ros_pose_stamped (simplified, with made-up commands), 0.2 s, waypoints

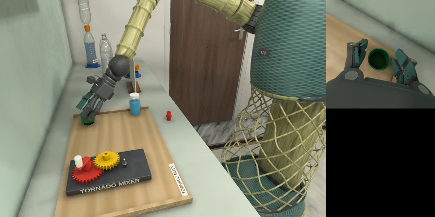R 987 -94 68, 69 10 -72, 15 -99 0, 73. Camera 971 745 478, -32 -83 -45, -93 36 0
pose: {position: {x: 0.9872, y: -0.0936, z: 0.0675}, orientation: {x: -0.925, y: -0.068, z: -0.372, w: 0.025}}
gripper: {position: 0.0728}

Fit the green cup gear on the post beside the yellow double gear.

pose: {position: {x: 0.9874, y: -0.0937, z: 0.0602}, orientation: {x: -0.925, y: -0.069, z: -0.373, w: 0.025}}
gripper: {position: 0.0733}
